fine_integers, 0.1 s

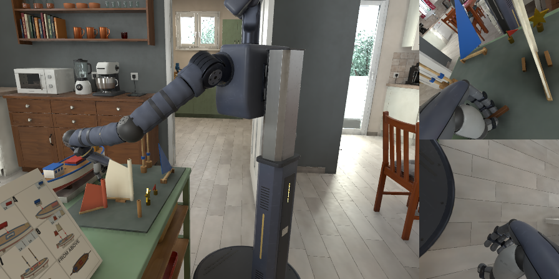R 89 -339 417, -56 -15 -81, 83 -6 -56, 31, tips 15 24 124, 21 70 125, 4 70 125, -12 70 122, -28 73 110. L 424 466 782, 0 0 -100, 39 92 0, 3, tips 15 -36 125, 23 -55 126, 6 -55 125, -10 -40 61, -21 -40 55. Base. Camera -662 956 1286, 67 -69 -27, -72 -70 1
8860,-33888,41694,-19438,-19253,7650,3075,1507,2397,12397,2093,6958,12508,406,6986,12481,-1244,7040,12170,-2774,7267,10957,42364,46575,78190,6182,30786,-3,314,1503,-3643,12454,2319,-5463,12574,579,-5453,12542,-1004,-4007,6141,-2107,-3999,5549,0,0,0

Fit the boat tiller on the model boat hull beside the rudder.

8845,-33889,41696,-19441,-19255,7650,3114,1517,2370,12403,2090,6974,12511,408,7001,12486,-1246,7120,12167,-2749,7274,10960,42352,46565,79816,6180,30798,-24,0,1709,-5152,11968,2156,-4610,12264,546,-4805,12236,-1004,-4057,5848,-2061,-4044,5355,1,0,1
